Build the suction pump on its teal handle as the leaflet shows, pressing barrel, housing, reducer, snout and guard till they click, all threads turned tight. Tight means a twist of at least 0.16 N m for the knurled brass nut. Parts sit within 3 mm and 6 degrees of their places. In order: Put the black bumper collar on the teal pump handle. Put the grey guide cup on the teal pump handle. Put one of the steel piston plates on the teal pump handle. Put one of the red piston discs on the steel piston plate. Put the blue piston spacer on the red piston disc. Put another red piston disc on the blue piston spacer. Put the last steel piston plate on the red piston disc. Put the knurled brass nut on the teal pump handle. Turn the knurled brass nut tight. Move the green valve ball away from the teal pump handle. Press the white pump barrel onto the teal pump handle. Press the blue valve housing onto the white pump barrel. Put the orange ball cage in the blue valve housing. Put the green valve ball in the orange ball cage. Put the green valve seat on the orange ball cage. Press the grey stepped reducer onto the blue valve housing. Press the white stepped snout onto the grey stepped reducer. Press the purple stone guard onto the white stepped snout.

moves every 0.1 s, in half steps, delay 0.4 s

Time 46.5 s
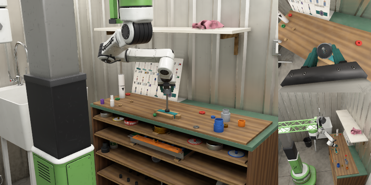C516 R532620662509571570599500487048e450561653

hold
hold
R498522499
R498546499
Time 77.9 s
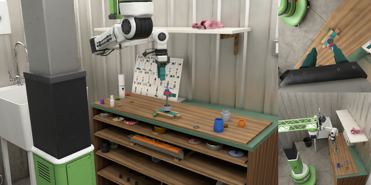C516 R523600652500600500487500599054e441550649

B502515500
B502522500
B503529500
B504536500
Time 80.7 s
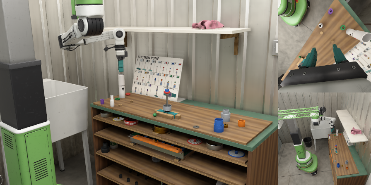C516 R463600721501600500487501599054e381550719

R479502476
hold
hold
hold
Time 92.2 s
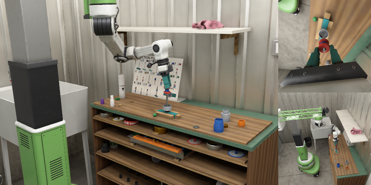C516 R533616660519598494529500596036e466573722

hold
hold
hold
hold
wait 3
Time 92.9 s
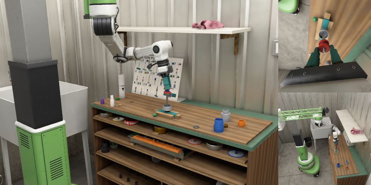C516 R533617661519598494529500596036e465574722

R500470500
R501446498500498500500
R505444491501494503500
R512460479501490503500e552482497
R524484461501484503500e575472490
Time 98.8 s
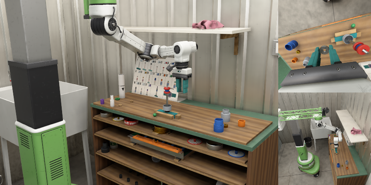C516 R548615637501600500428501569031e505569705

R460486558499486502500
R469502547502490501500
R479516529502492501500
R489526515
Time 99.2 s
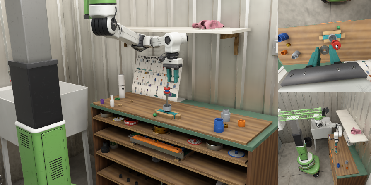C516 R537605652501600500419500559031e494555720

R498524503
hold
R500502500
hold
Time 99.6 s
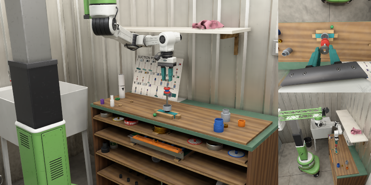C516 R531606661500600500415500553031e483554727

hold
R501504498
R501510498
R500520500
R500526500
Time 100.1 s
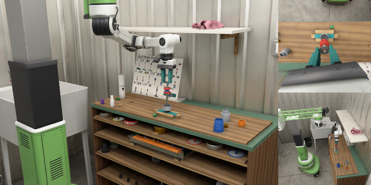C516 R531608661500600500415500552031e481556727

R500528500
R500524500
R498514499
hold
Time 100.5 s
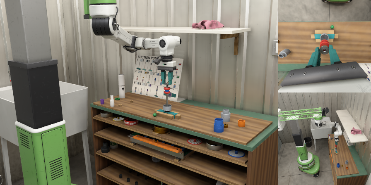C516 R532611661500600500415500552031e481557726

hold
hold
R500502500500500500514
hold
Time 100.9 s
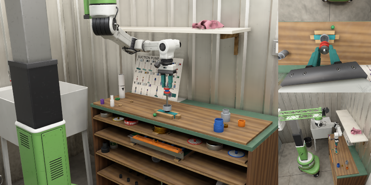C516 R532615661500600500415500552031e480560725

hold
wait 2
R500498500
hold
hold
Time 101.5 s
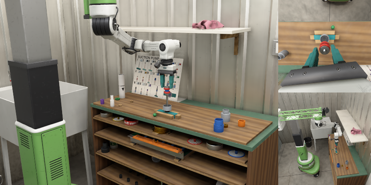C516 R532616661500600500415500552045e480560725

hold
R500478500e506484506
R500458500e509474508
R498452499e510474506
R500462500
R500478500
hold
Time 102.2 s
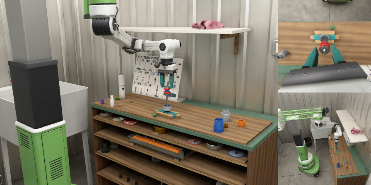C516 R532614661500600500415500552045e480559726

hold
hold
B499497500
B495489500
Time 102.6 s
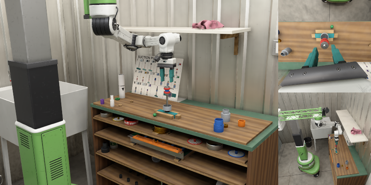C516 R532606661500600500415500552045e482555727

B490479500
R500498496 B485470500
B482465500
B482464500
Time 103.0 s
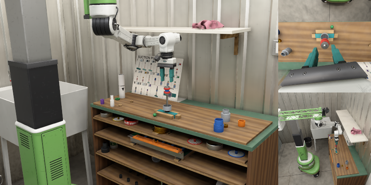C516 R532606660500600500415500552045e482554726

B483466500
B486472500
B491481500
hold
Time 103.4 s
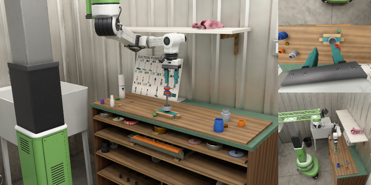C516 R537606646500600500415500552045e487555714

hold
hold
hold
R528518488500498500497
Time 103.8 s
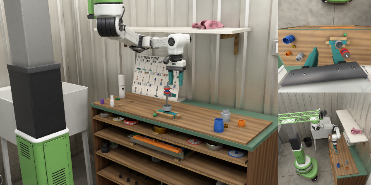C516 R541606635500600500415500552045e492554701

R557536477500494500497
R576548467500494500500
R581552468500492500500e562522455
R583554464500492500500e562520452
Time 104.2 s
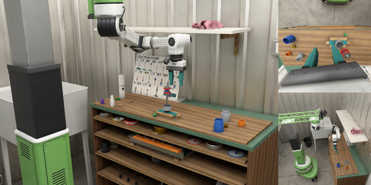C516 R542606635500600500415500552045e492554701

R584554465501492498500e562520448
R585554463499492497500e559520444
R587554464499492497500
R587554464499492497500
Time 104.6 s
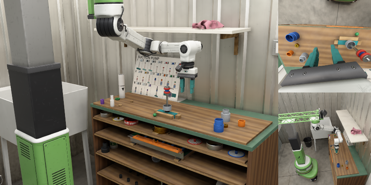C516 R557617629499600500412499548042e503559693

R584554465501494498500
R584552465501492498500e554510429
R582550466499492497500e554506425
R575548469499494497500e546506427
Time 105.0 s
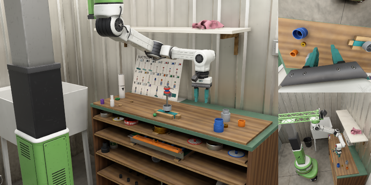C516 R575628621499600500410499543042e516563681

R566544473498494499500e538506429
R552542477e530504439
R539540483499496497500e520506449
R523536492
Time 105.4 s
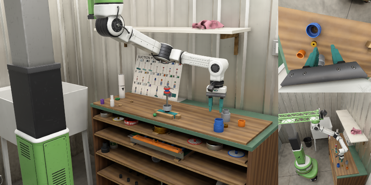C516 R592639614499600500408499538042e527566666

R508532498
R501520498
hold
hold
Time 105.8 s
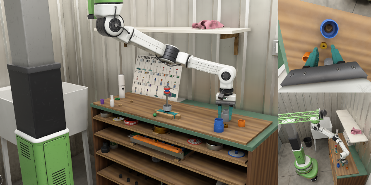C516 R602648610499600500406499535042e534567653

hold
hold
hold
R499500502
hold
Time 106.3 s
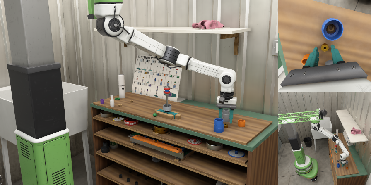C516 R602652610500600500406500535042e534569650

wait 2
R500510500
R499522502
R499528502
R498526499
R499516497
